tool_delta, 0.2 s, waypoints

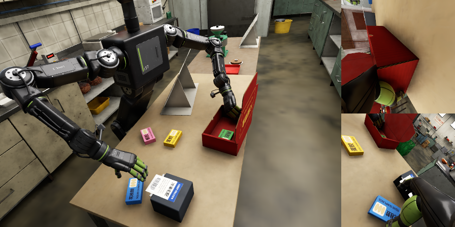R -229 578 479, 1 100 -1, 100 -1 0, 83, tips 15 -3 124, 21 96 126, 4 96 125, -12 96 122, -28 97 106. L 285 648 849, 69 66 -30, 50 -13 86, 8, tips 15 -35 124, 21 -57 125, 4 -59 125, -13 -54 122, -28 -56 109. Base. Camera 1455, -8 56 82, 99 14 0

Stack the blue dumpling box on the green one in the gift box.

R497490502501500499499t500500500i500500500m500500500r500500500 L504500502499497500492t500496499i499502499m500500500r500501499l500500500 B500500500
